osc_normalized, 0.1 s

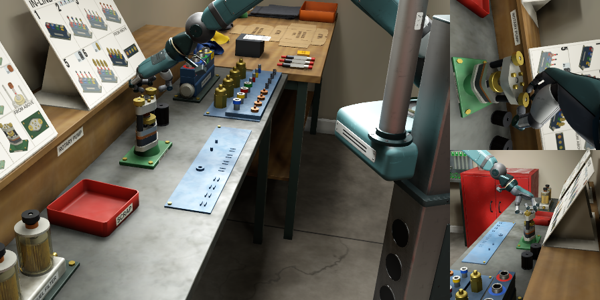R 450 584 966, 47 -1 -88, 2 100 0, 22, tips 17 21 106, 17 73 107, 6 43 74. Base. Camera -978 822 1472, 86 -27 -42, -29 -96 3

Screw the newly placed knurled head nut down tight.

[0.000, 0.000, 0.000, 0.004, 0.000, -0.002, 0.54, 0.000, 0.000, 0.000, 0.000, 0.000, 0.000, 0.000, 0.000, 0.000, 0.000, 0.000, 0.000]
